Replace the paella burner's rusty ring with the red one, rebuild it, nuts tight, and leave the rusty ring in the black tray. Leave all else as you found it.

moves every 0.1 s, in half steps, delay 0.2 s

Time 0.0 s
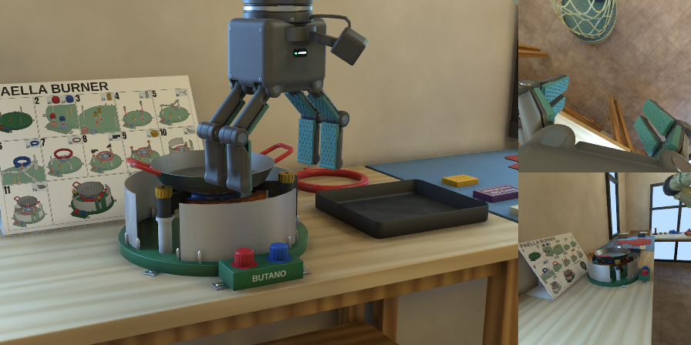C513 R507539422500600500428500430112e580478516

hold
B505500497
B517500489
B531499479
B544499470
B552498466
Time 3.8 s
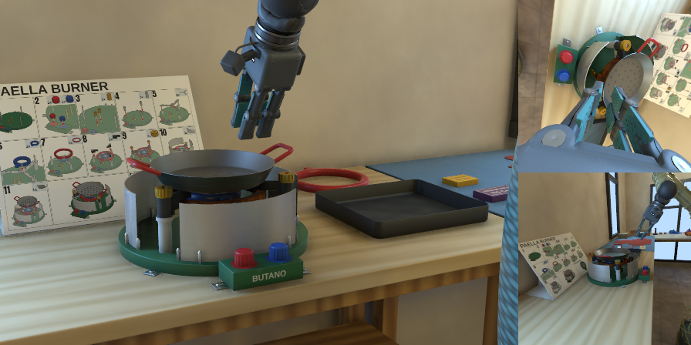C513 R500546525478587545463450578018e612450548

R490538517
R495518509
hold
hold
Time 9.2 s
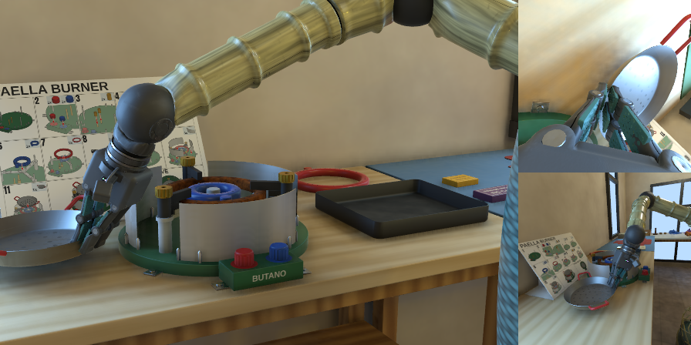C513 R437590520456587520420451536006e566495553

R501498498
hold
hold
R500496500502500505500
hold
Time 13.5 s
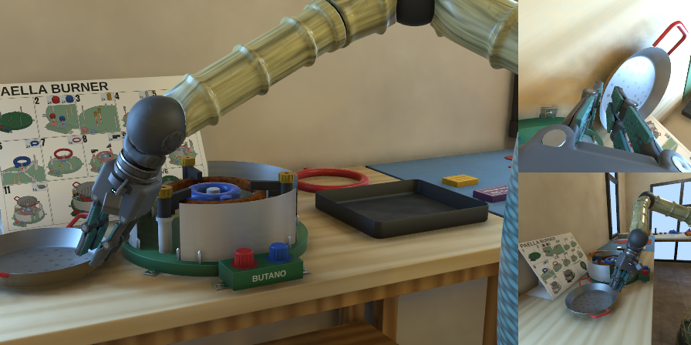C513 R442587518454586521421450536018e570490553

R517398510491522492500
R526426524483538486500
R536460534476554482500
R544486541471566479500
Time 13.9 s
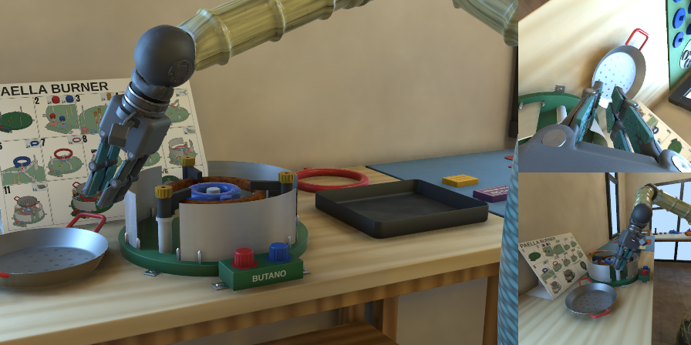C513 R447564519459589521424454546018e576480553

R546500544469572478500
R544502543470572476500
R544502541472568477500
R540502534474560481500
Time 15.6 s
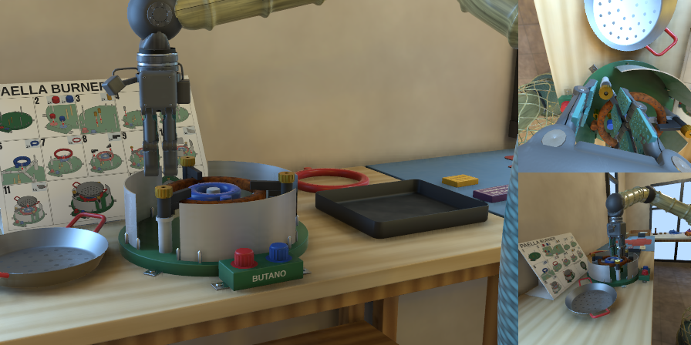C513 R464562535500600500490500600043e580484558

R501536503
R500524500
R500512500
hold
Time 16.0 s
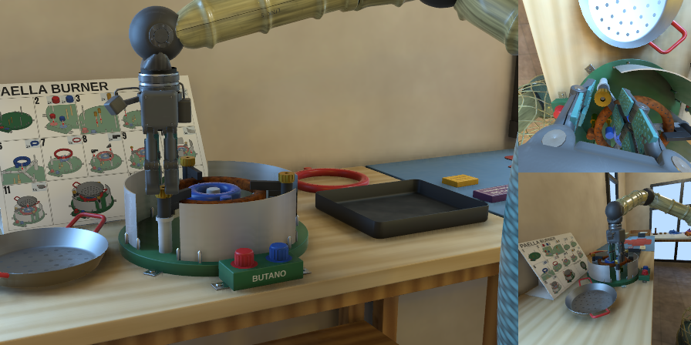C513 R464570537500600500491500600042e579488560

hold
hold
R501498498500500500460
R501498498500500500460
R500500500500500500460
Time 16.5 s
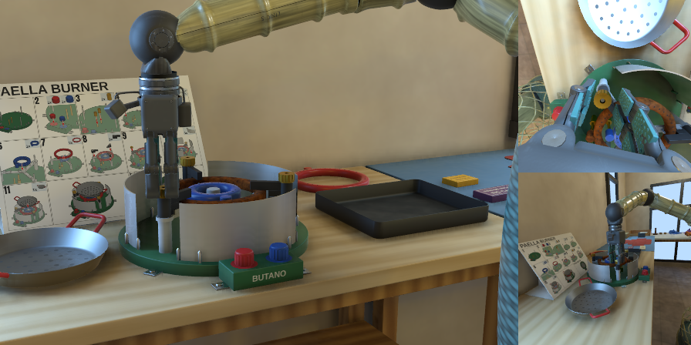C513 R464571537500600500491500600042e579488560

R500500500500500500471
hold
hold
R500500504500492500500
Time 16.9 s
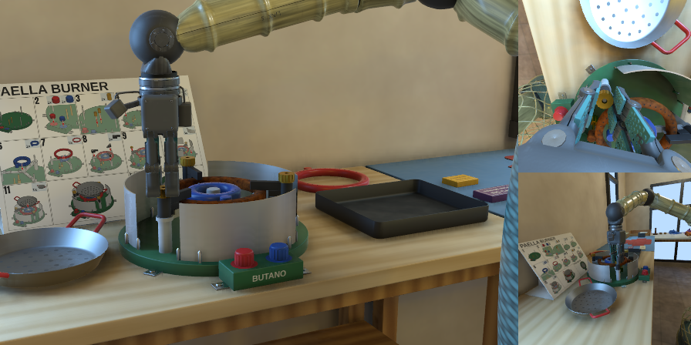C513 R464571536500600500491500600024e579488560

R500500504500480500500
R500500504500462500500
R500500504500444500500
R500500504500430500500
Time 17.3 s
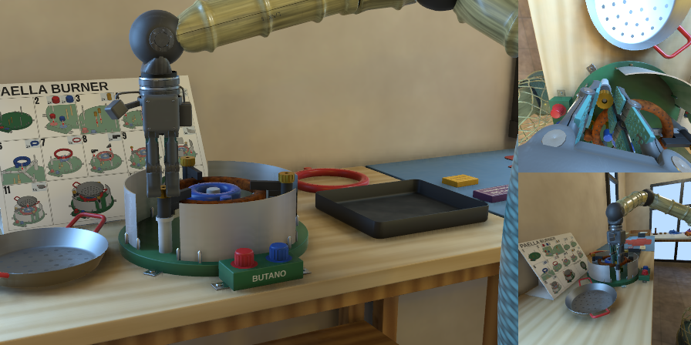C513 R464571536500600500476500597024e579490561

R500500504500420500500
R500500504500424500500e502520513
R500500504500438500500
R499500506500460500500
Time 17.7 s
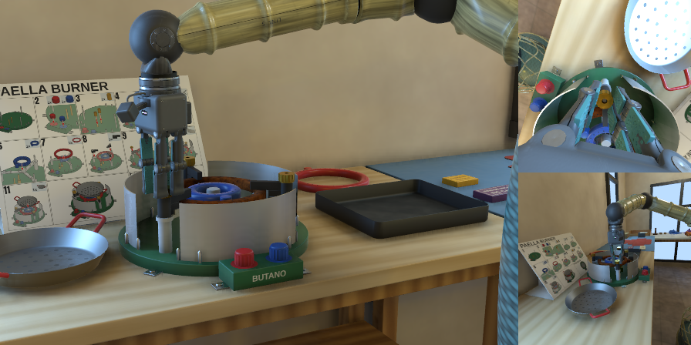C513 R464571536500600500434500575024e579494564

R499500506500482500500
hold
hold
R500500500
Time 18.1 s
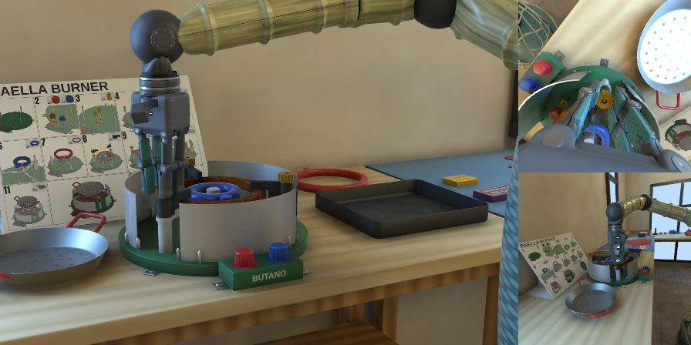C513 R464571536500600500418500557024e579496565

hold
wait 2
R499500502500500500510
R499500502500500500507
hold
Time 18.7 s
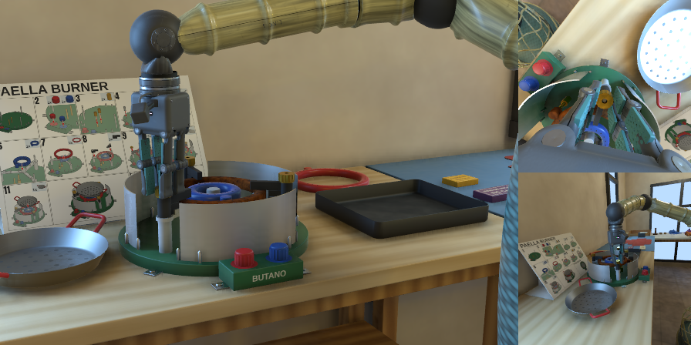C513 R464571536500600500418500557024e579496565

R501500498
hold
R505498498
R509498496
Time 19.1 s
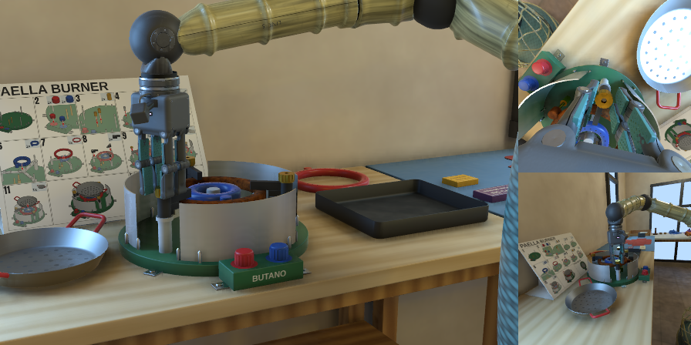C513 R464571536500600500418500557031e579496565

R497498480
R481498464500498500500
R475500467500498500500
R477500492
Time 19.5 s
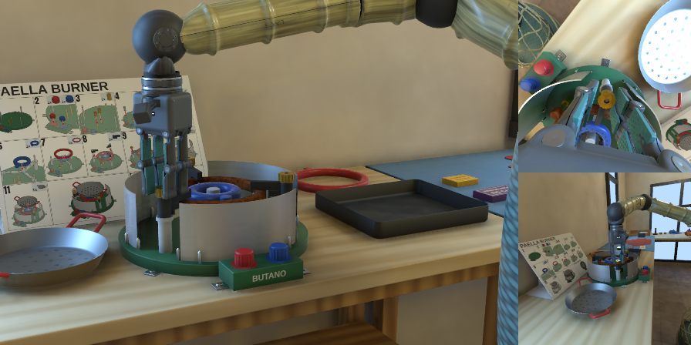C513 R464571534500600500418500557032e578496564

R495500520
R517500539
R529500551
R530500553
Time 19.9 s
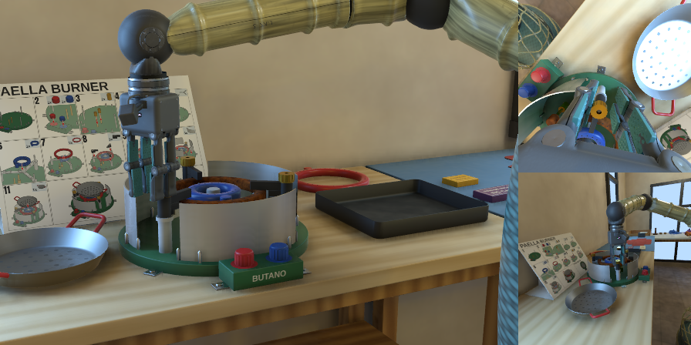C513 R462571533500600500418500557032e577497564

R526500531
R520500505
R503500479
R483498461
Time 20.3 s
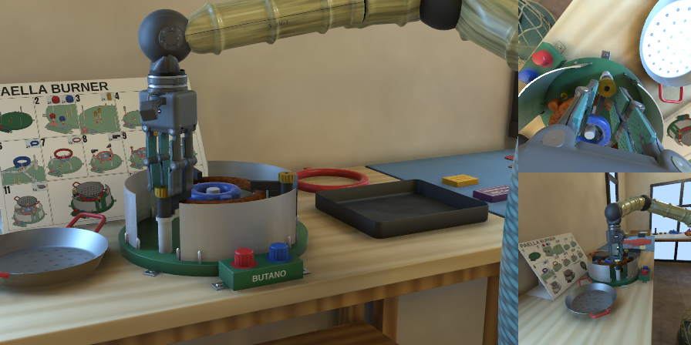C513 R468571541500600499418500557031e584496568

R471498449
R470500447
R474500469
R478500494
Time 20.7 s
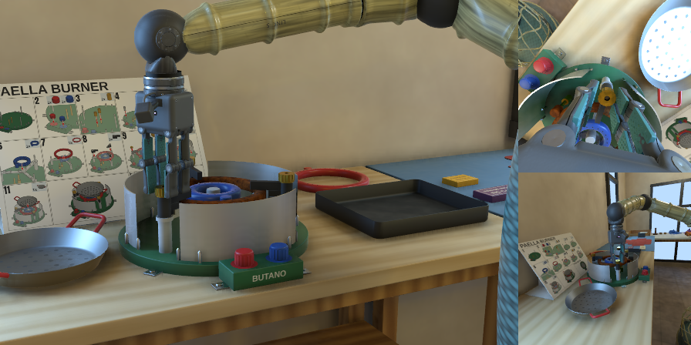C513 R465571535500600500418500557031e580496565

R495500520
R518500538
R529500551
R531500552
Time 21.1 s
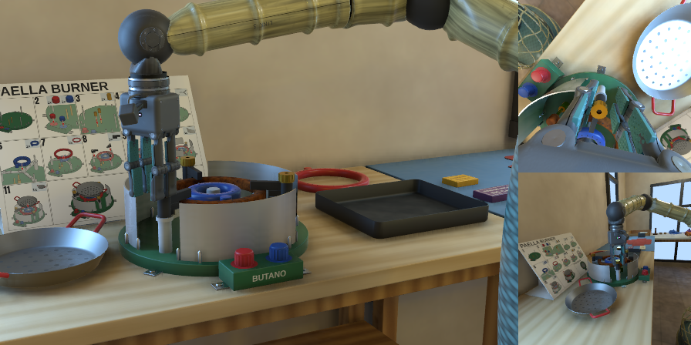C513 R461571532500600500418500557032e576497563

R527500529
R519500506
R503500479
R483498461
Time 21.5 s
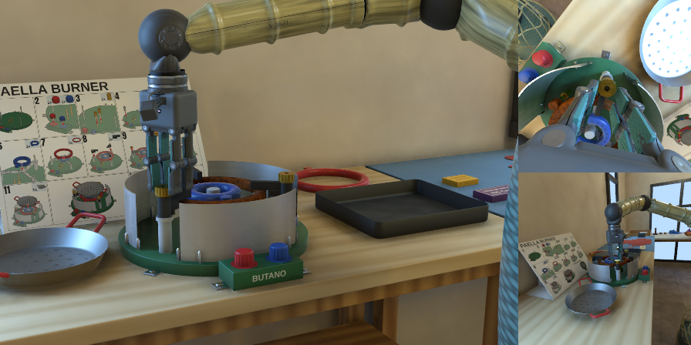C513 R468571541500600500418500557031e584497568

R471500449
R470500447
R474500469
R479500493
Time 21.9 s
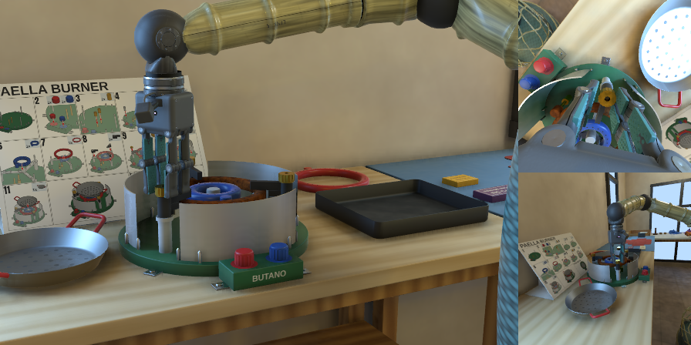C513 R465571535500600500418500557032e580496565

R495500520
R517500539
R529500551
R530500553
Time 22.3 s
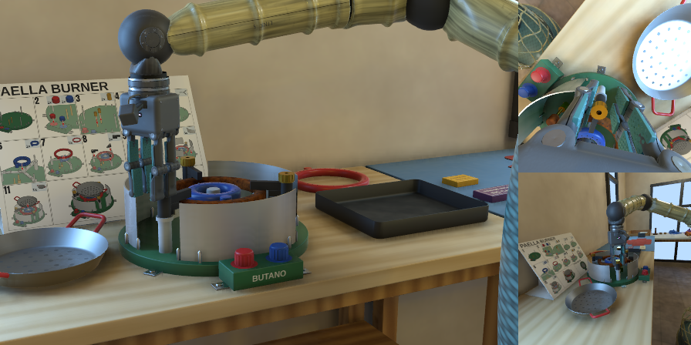C513 R461571532500600500418500557032e576497563

R526500531
R522500506
R505500480
R483500461
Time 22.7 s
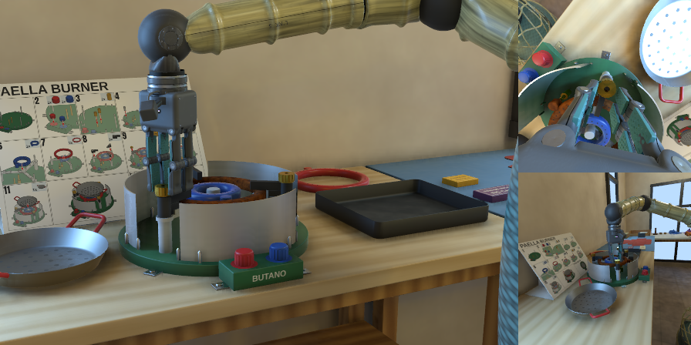C513 R468571541500600500418500557031e584497568

R472500448
R470500447
R474498469
R479500493
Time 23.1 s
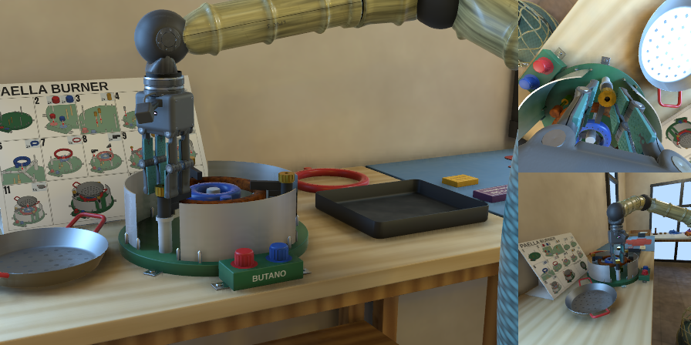C513 R464571534500600501418499557032e578496564

R495500520
R517502539
R529500551
R530500553
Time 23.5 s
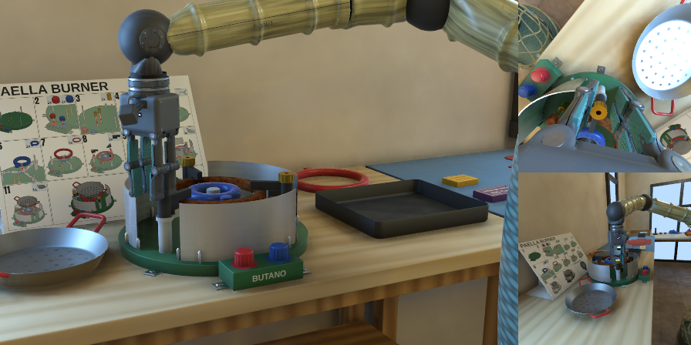C513 R461571532500600500418500557032e576497563

R526500531
R522500506
R505500480
R483498461
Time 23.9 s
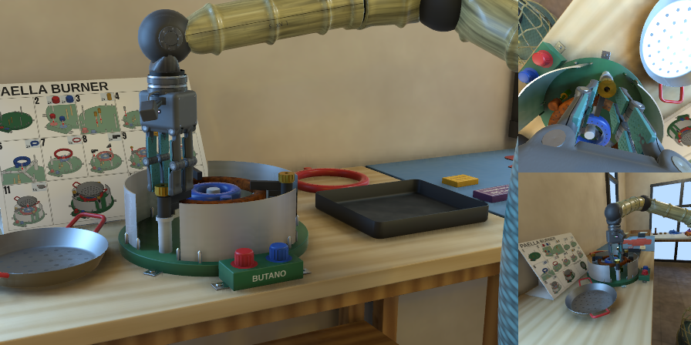C513 R468571541500600499418500557031e584497569

R472498448
R470498447
R472500468
R478500494
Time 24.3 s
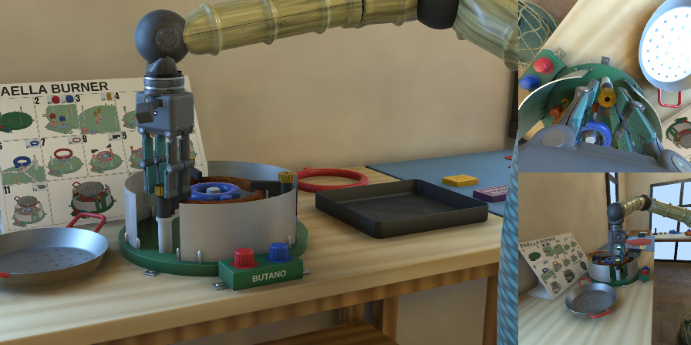C513 R464571534500600501418499557032e578496564

R495500520
R518500538
R528500552e536492522
R531500552e537494523
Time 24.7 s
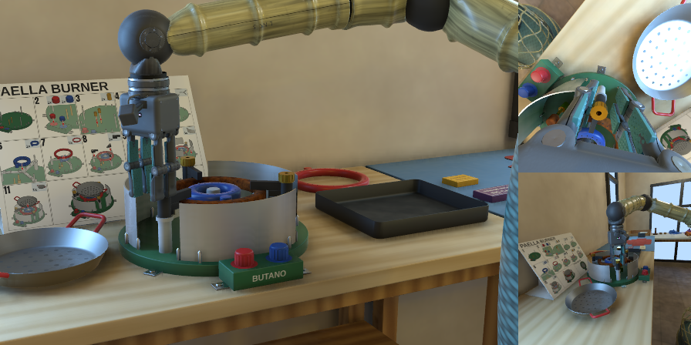C513 R461571532500600500418500557032e576497563

R519500536
hold
R499500506
hold
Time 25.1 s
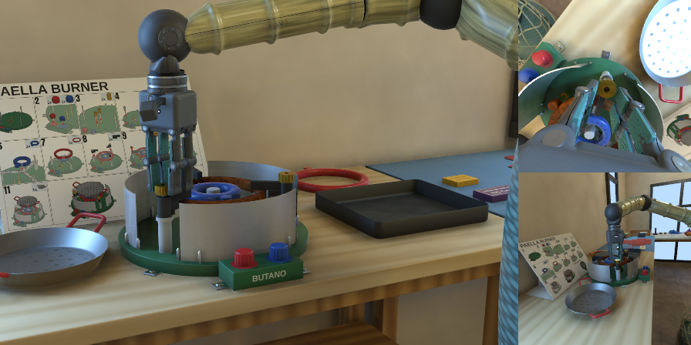C513 R467571541500600499417500556032e582497568

hold
R505498498
R512498491
R503500474
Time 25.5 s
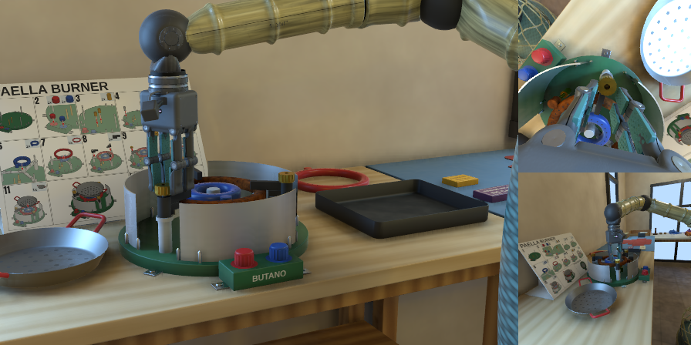C513 R467571541500600500417501556032e582497568

R483500461
R471500449
R470500447
R474500469
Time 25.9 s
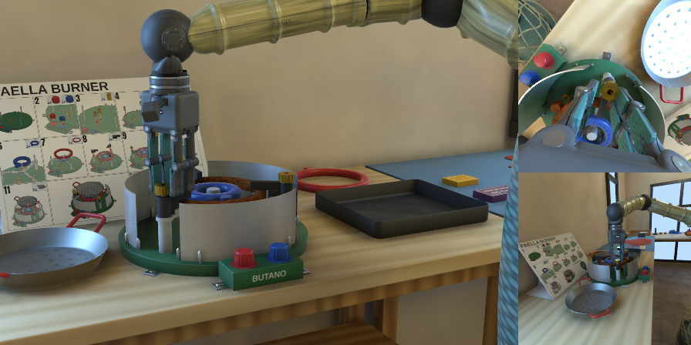C513 R466571537500600501418499557032e580496565

R479500493
R495500520
R515500538
R528500552
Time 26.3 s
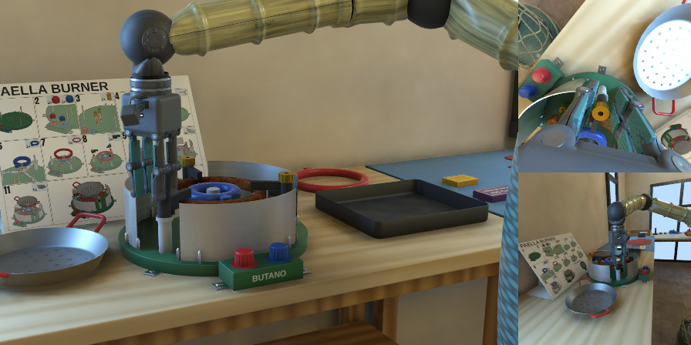C513 R461571532500600500418500557032e576497563

R531500552
R527500529
R521500507
R503500479
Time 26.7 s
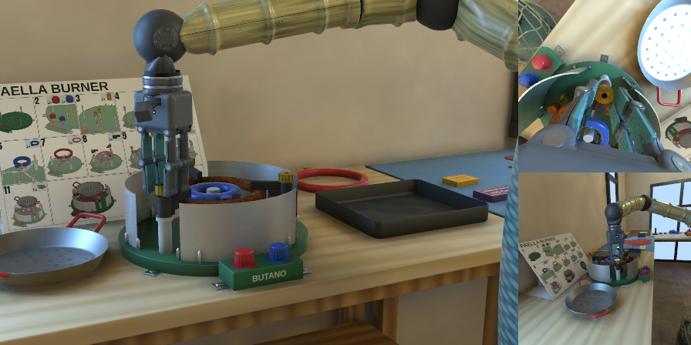C513 R467571540500600499418500557031e583497568

R483498461
R471498449
R470500447
R472500468
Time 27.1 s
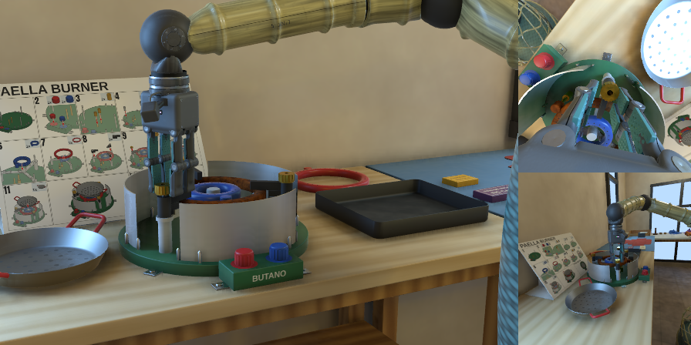C513 R466571537500600500418500557031e580496565

R478500494
R496500523
R517500539
R529498551
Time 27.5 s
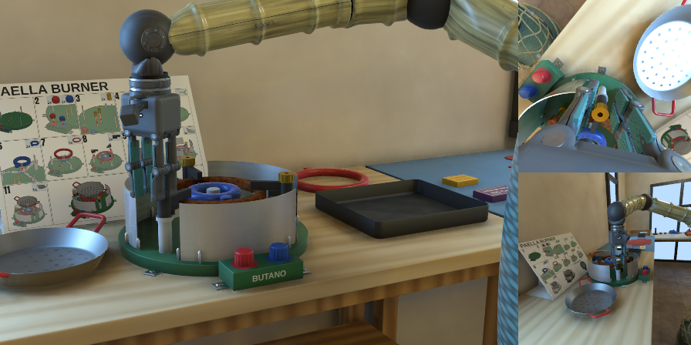C513 R461571531500600500418500557031e575497562

R531498552
R529504542
R528508532
R524512523
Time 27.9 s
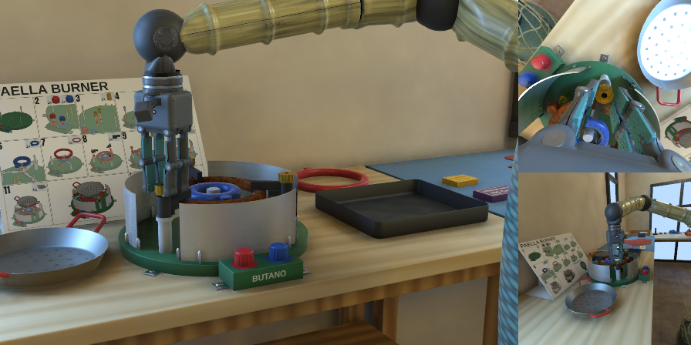C513 R466571540500600500418500557032e581497567

R515514513
R505514507
R501510503
hold
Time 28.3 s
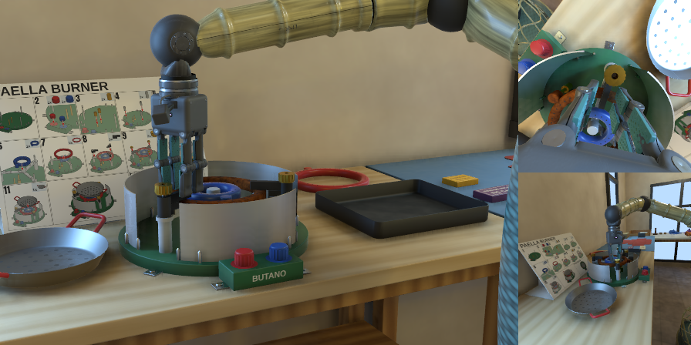C513 R471574545500600500418500557031e586498571

R501502498
hold
hold
R500498500500500500469
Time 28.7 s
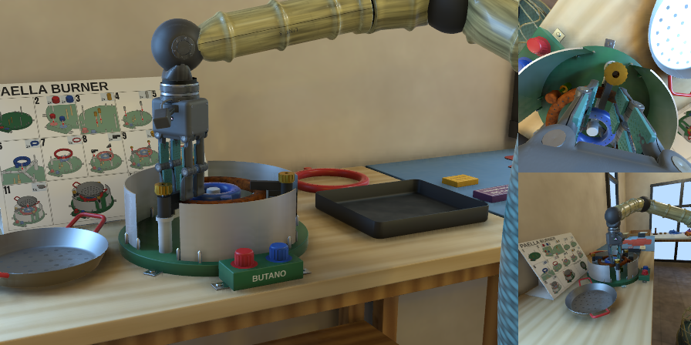C513 R471575546500600500418500557031e586498571

hold
hold
hold
hold
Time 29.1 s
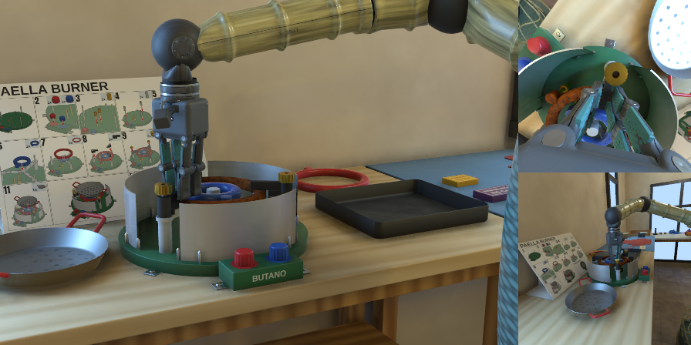C513 R471575546500600500418500557009e586498571

R500496500
R499490497
R499486497
R500486500
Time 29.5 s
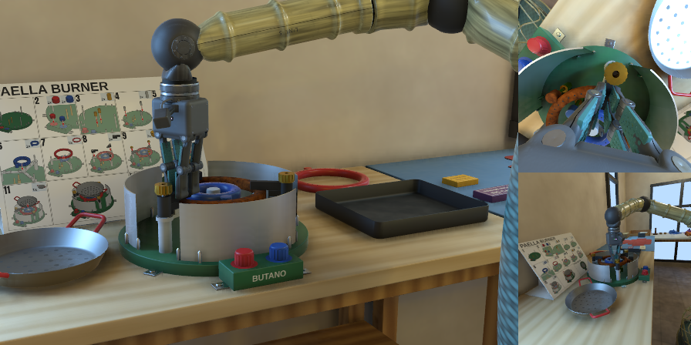C513 R471574545500600500418500557009e586498571

hold
R500496500
hold
hold
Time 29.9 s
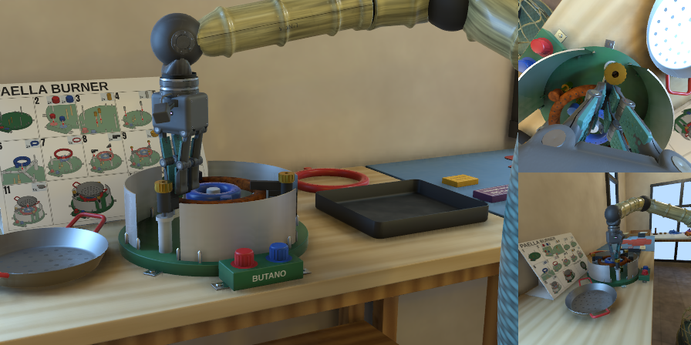C513 R471573545500600500418500557009e587497571

R504496497500510500500
R506496494500520500500
R509496492500530500500
R510498490500536500500
R511498488499538502500
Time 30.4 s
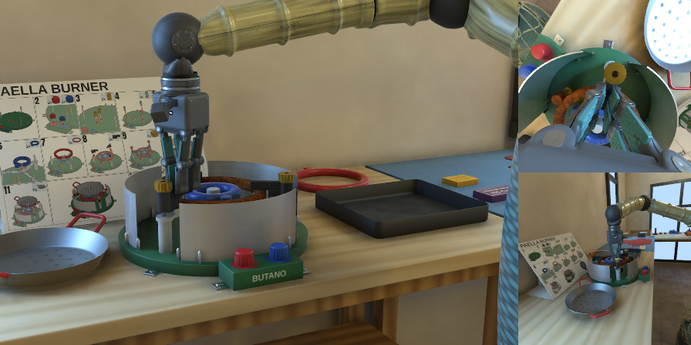C513 R472572545500600500424500565009e587496570

R510498487499540502500
R508496486498540499500
R508498486498538499500
R506500485500538500500
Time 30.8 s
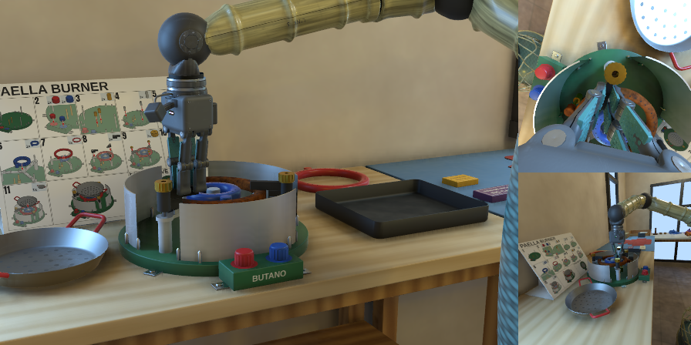C513 R474572542500600500449500586009e588492569

R506498485500540500500
R504496484500540500500
R503498486500538500500
R502500485500538500500e497476485
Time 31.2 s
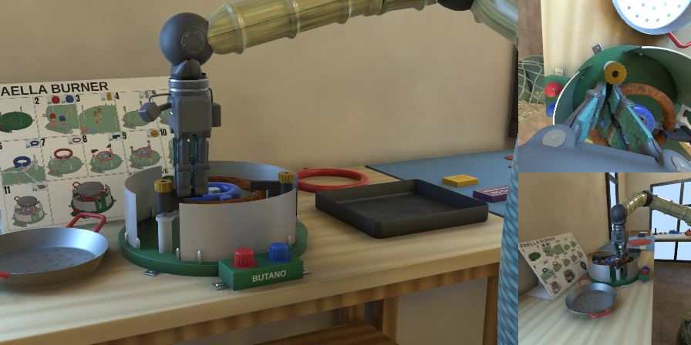C513 R475572539500600500473500596009e589489567

R502500485499538502500
R501502487499534502500
R500506488500528500500
R498508495500516500500
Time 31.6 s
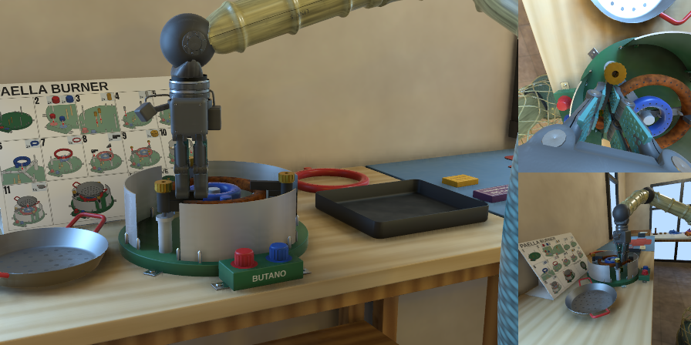C513 R476572536500600500501500600009e588484564

R499508497
R500508500
hold
R500502500
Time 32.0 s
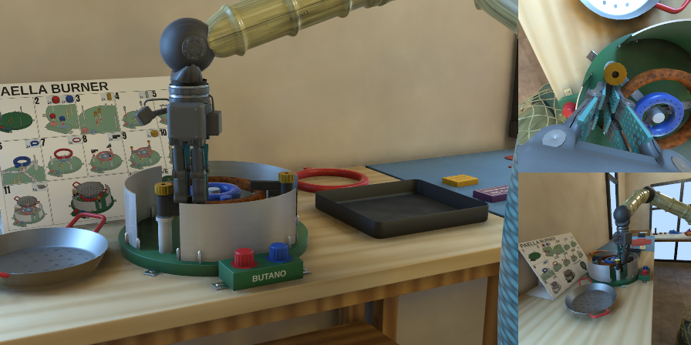C513 R476575535500600500511500599009e587483563

hold
hold
R500498500
hold
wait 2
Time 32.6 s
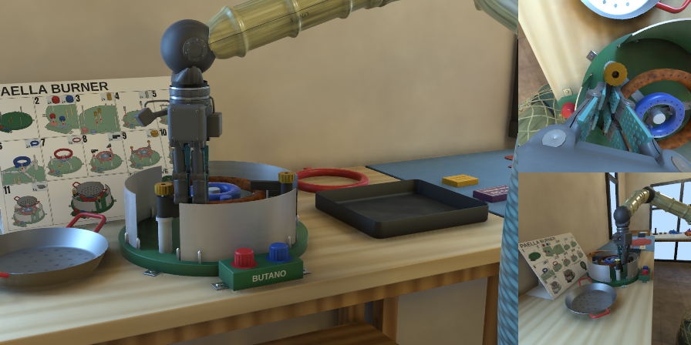C513 R476575535500600500511500599009e587483563

R500500500500500500532
hold
hold
hold
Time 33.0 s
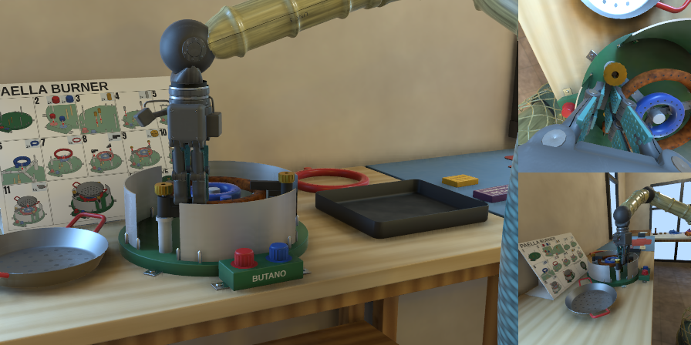C513 R476575535500600500511500599021e587483563

R500494500
R500480500
R498464503500498500500
R499448511500492500500
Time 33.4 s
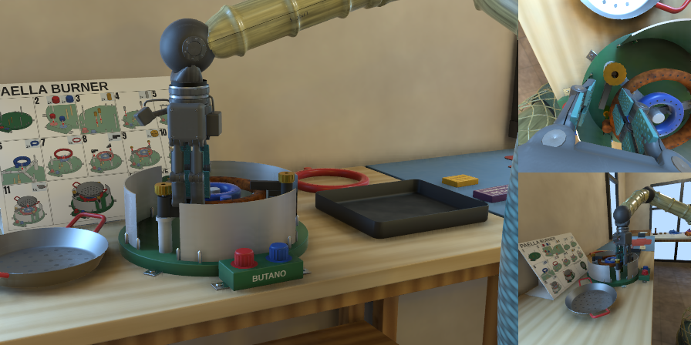C513 R476573535500600500511500599042e588483563

R497442526500484500500
R494450547500470500500
R492468571500454500500
R488486594500442500500
